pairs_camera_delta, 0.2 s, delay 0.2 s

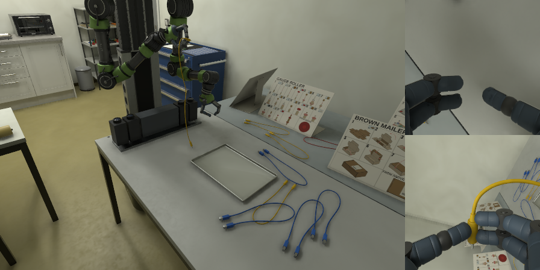R -72 -467 1154, 75 43 -50, -36 90 23, 3, tips 0 -10 127, 12 11 131, -12 10 130. L 67 -118 1461, 36 89 27, -89 25 38, 21, tips 0 20 129, 12 -18 130, -12 -18 130. Base. Camera 1479, 3 -86 -51

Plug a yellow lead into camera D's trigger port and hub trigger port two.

R: position x=-1 y=-1 z=+1 rotation rx=-0.2 ry=+0.1 rz=-0.1 grip=-3 thumb thumb_x=+0 thumb_y=+9 thumb_z=-5 index index_x=+0 index_y=-9 index_z=-5 middle middle_x=+0 middle_y=-8 middle_z=-4 | L: position x=+0 y=+0 z=+0 grip=+1 thumb thumb_x=+0 thumb_y=+0 thumb_z=+0 index index_x=+0 index_y=+0 index_z=+0 middle middle_x=+0 middle_y=+0 middle_z=+0 | base forward=+0 left=+0 turn_left=+0.0
